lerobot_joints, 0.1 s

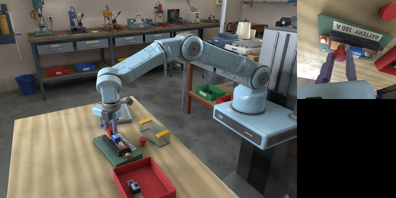R joints 3 60 3 52 -25 80 -60, 747 -18 928, 1 1 -100, -61 79 0, 28. Torso joints 527. Base. Camera 945 729 1399, -38 -82 -42, -90 43 -2
{"j1.pos": 2.8, "j2.pos": 60.2, "j3.pos": 3.1, "j4.pos": 51.9, "j5.pos": -25.3, "j6.pos": 79.9, "j7.pos": -60.4, "grip.pos": 39, "t1.pos": 527.1, "forward.pos": 0.0, "left.pos": 0.0, "turn_left.pos": 0.0}

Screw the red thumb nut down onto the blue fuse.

{"j1.pos": 0.4, "j2.pos": 61.7, "j3.pos": -2.7, "j4.pos": 48.9, "j5.pos": -20.7, "j6.pos": 82.3, "j7.pos": -36.2, "grip.pos": 0, "t1.pos": 527.0, "forward.pos": 0.0, "left.pos": 0.1, "turn_left.pos": 0.0}
